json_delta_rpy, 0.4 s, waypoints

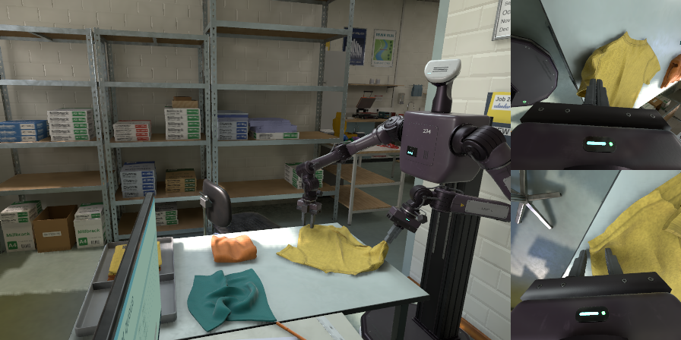R 488 -267 20, 0 0 -100, -59 81 0, 34. L 329 122 108, 44 -15 -88, 84 -28 47, 0. Base. Camera 1134 1094 662, -26 -94 -24, -97 26 2

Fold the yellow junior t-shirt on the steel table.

{"right": {"position": {"x": 0.4, "y": 0.4, "z": -5.7}, "rotation": {"roll": 0.1, "pitch": -0.1, "yaw": 0.0}}, "left": {"position": {"x": -0.3, "y": -0.4, "z": 0.2}, "grip": 0.01}}
